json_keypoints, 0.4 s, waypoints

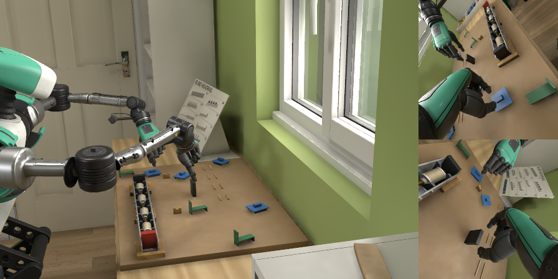R 654 29 93, 31 2 -95, -4 100 0, 31, tips 15 15 125, 15 79 125, 6 44 74, -10 41 65, -22 39 60. L 539 250 71, 14 3 -99, -25 97 -1, 10, tips 15 -29 125, 16 -65 126, 6 -43 74, -10 -40 66, -22 -40 60. Base. Camera 457 -1504 686, 16 94 -30, 98 -18 -4
{"right": {"points": [616.8, 26.7, 207.2, 655.1, 2.9, 93.1, 652.9, 54.3, 93.2], "thumb": [15.1, 14.8, 124.6], "index": [15.3, 78.8, 125.1], "middle": [6.5, 43.6, 74.2], "ring": [-9.8, 40.7, 65.5], "little": [-21.5, 38.8, 59.5]}, "left": {"points": [522.3, 246.6, 190.2, 535.8, 264.5, 71.4, 543.2, 235.7, 71.6], "thumb": [14.7, -29.2, 124.6], "index": [15.5, -64.8, 125.8], "middle": [6.2, -43.0, 73.8], "ring": [-9.8, -40.1, 66.0], "little": [-21.8, -39.6, 59.5]}, "base": [0.0, 0.0, 0.000]}

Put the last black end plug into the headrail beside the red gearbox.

{"right": {"points": [616.3, 26.1, 186.6, 654.7, 2.4, 72.5, 652.5, 53.7, 72.7], "thumb": [14.6, 15.2, 124.5], "index": [14.5, 78.8, 125.0], "middle": [6.5, 43.6, 73.8], "little": [-21.3, 38.8, 59.6]}, "left": {"points": [522.3, 246.3, 190.3, 535.8, 264.3, 71.5, 543.1, 235.4, 71.6], "thumb": [14.6, -29.3, 124.6], "index": [15.4, -64.6, 125.7], "middle": [6.6, -43.3, 73.4], "ring": [-9.8, -40.0, 65.5], "little": [-21.7, -39.6, 59.6]}}
